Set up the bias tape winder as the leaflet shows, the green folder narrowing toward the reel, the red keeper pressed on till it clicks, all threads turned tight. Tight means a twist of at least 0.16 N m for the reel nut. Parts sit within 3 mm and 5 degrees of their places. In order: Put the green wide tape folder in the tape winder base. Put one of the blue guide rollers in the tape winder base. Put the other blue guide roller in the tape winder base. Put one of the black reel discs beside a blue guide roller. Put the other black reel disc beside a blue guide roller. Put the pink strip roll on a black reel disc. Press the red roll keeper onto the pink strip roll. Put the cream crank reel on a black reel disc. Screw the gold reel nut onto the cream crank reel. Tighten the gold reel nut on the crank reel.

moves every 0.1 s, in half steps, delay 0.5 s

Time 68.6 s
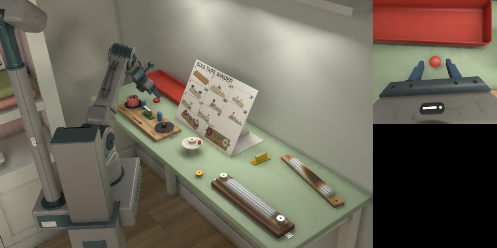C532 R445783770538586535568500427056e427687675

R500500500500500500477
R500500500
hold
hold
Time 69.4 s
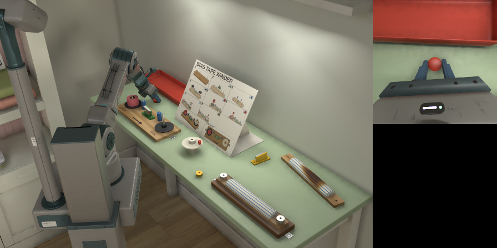C532 R445789770538586535568500426035e427689676

R469430473498494500500
R452432456498492500500
R440436446498488500500
R436442442498484500500e488424448
R432452440500480500500
R428462442500478500500
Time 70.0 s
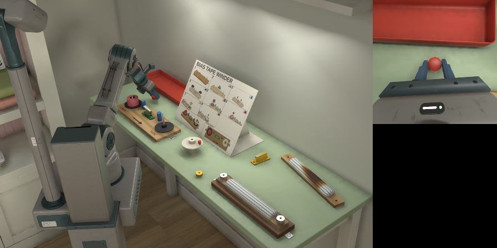C532 R442779768537586535569500428035e426681673

R432480454500480500500
R447494468500484500500
R469502483500490500500
hold
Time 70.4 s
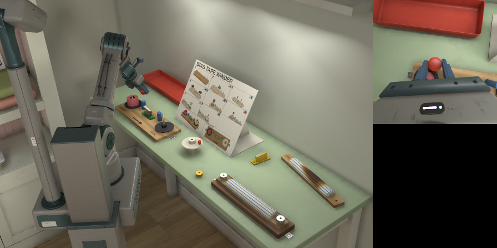C532 R428767756533586539577500437035e422664662

hold
R500500500
hold
hold
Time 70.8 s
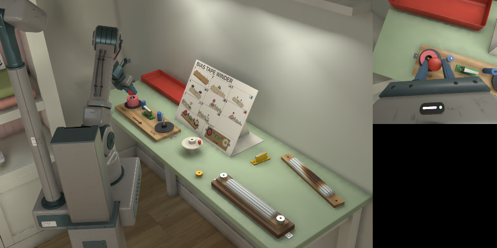C532 R417764748528586544584499446035e417658656

R501502522
R501506542
R501516540
R501522526
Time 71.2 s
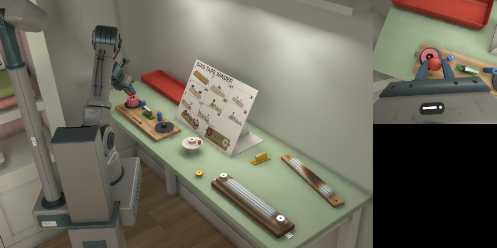C532 R417764748528586543585500447035e417658656

R498520512
R498516506
R500514500
R500514498
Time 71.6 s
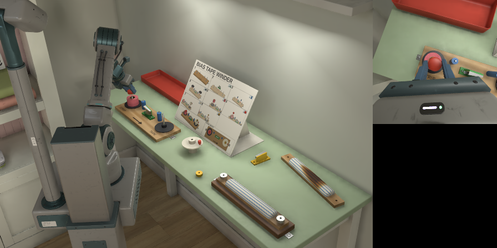C532 R417766754528586543584499446035e418662660

R500514500
R500512500
R500506500
hold
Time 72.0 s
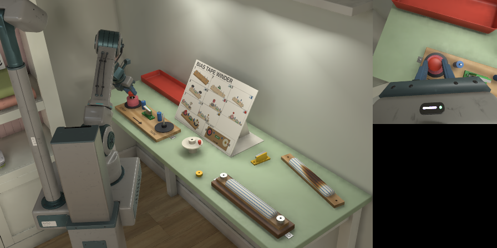C532 R417770756528586543585500447035e418665663

hold
R500506500
R500512500
R500516500
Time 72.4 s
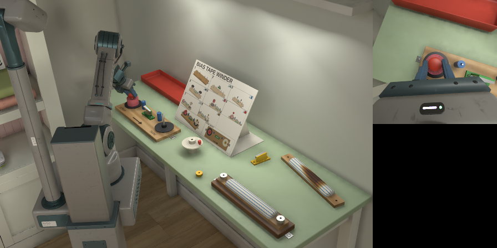C532 R417772756528586543584500447035e417666664

R500518498
R500518498
R500516498
R500510498496500502500
R500502498
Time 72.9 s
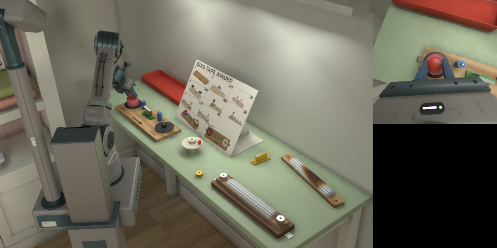C532 R417772756528585544585500447035e417666664

R500498498
R500496498
hold
hold
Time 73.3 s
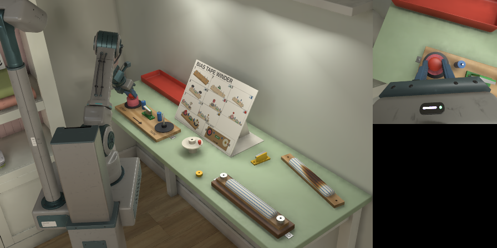C532 R417772756528585544585500447035e417666664

R498494498500500500517
hold
R500498498
hold
R504488498500502500500
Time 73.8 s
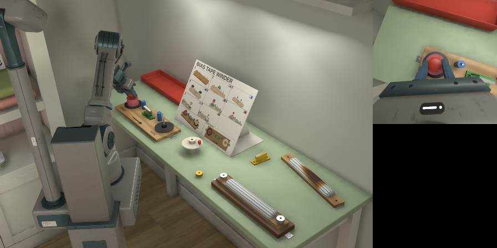C532 R417772756527586543585500447035e418666664

R508460490500504500500
R521446469500508500500
R542448445500514500500
R555458426500520500500
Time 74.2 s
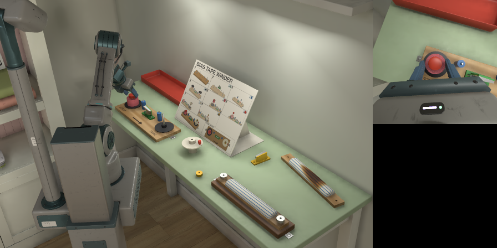C532 R416772756527586543585500447052e417666664

R561468418500522500500
R563478414498522500503
R563484414498522500500
R565488414498522500500
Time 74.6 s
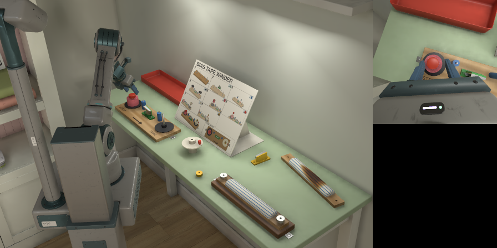C532 R420763751529586542582500443052e419658656

R563494412500524500500
R565498412500524500500
R563502414498522500500
R563504412498522500500
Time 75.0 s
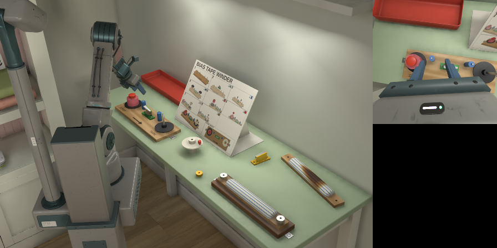C532 R433757733536586537572500431055e420648643

R563506412500524500500
R563508414500524500500
R563512414498522500500
R561516414498522500500
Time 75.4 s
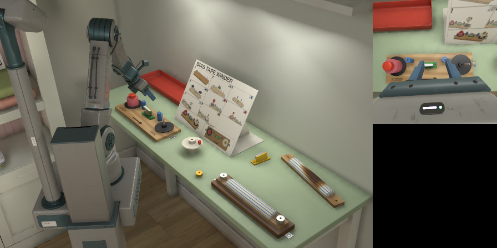C532 R447755714541586531559500419055e420642633

R561516412500524498500
R561518414500522498500e515498481
R561520414500522500500
R561522414500522500500
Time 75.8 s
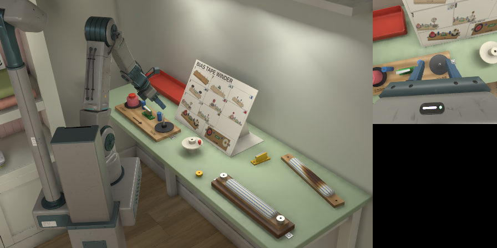C532 R461757695546586523544500410055e421639626

R559524414498522500500
R553522424498520500500
R546516438500518500500
R529510457500512500500
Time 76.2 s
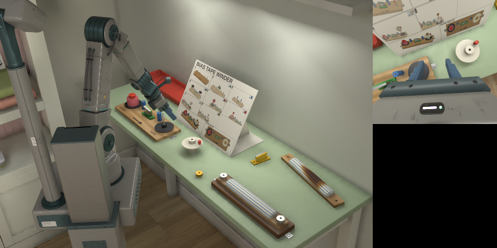C532 R474761677549586515529500404055e424638622

R511504480
R504500496
hold
hold
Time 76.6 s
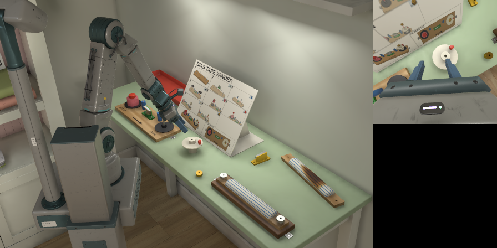C532 R486765659551586507514500401055e428639621

hold
R510518500500498498497
R518538497500494498500
R514548500500496500494
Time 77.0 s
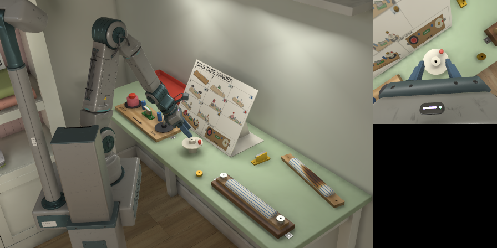C532 R489766655551586505510500400055e429639621

R504544500502498502490
R500526500
R500510500500500500500
R500502500
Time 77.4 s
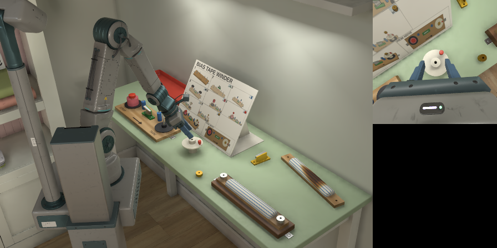C532 R491770655552585506512499401052e432641625

hold
R500500500500500500477
hold
hold
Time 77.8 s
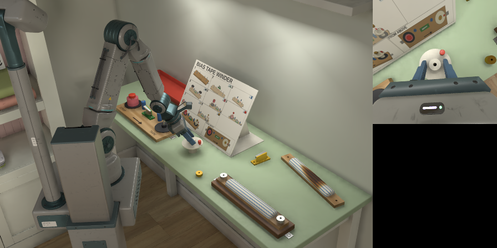C532 R492777655551586506512500401042e437645628

hold
hold
hold
R498472502
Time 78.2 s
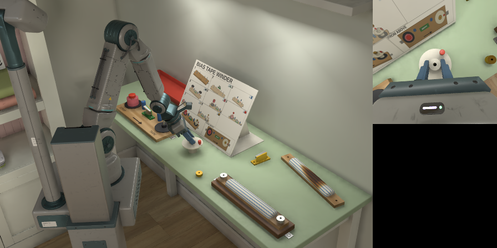C532 R492777655551586506512500401029e437645629

R492444508500502500500
R481434523500506498500e449470466
R473438535500510498500e463476463
R467440543500514500500
R458440553500518502500
R448442564500520502500
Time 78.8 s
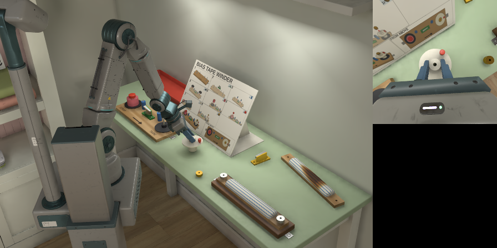C532 R491771656551586506512500401029e432642626

R444448570500520500500
R442452570500522500500
R440458572500522500500
R441468576500522500500
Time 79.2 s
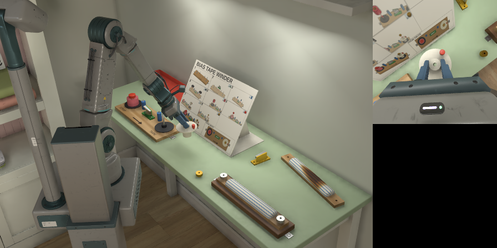C532 R484757665552585501502500400029e424637619

R439480580500524500500
R446500570500522500500
R462528549500514500500
R481546527502508500500
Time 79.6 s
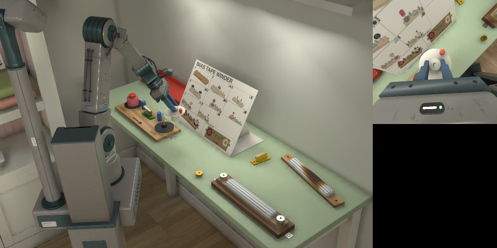C532 R471747680551586492486500401029e420638622

R492548510
R498536500
R500518500
hold
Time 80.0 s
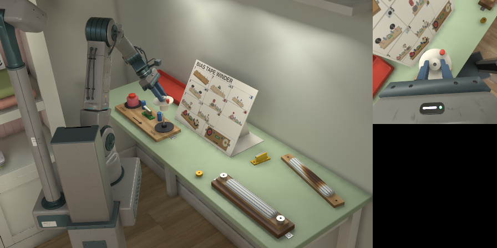C532 R460747695549585484471499404029e420643634

R500500500
hold
hold
R502502500
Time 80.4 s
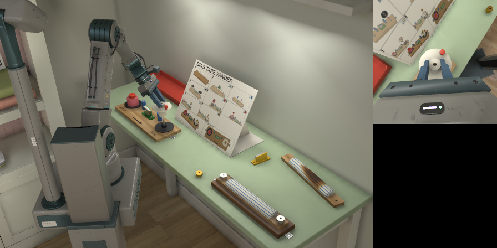C532 R459755696549586484470500405029e420646639

R502504502
R500508502
R500510500
R500514500
R500520500
R500526500
R500530500
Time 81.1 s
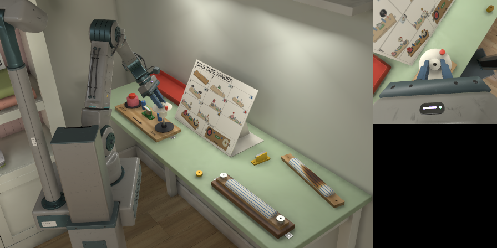C532 R459755696549586484470500405029e421646640

R500528500
R500522500
R500514500
hold
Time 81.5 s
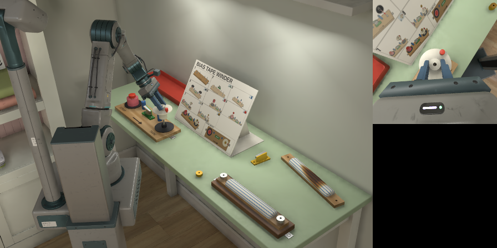C532 R459759696549586484470500405029e421648643

hold
hold
R500504500
R500508498
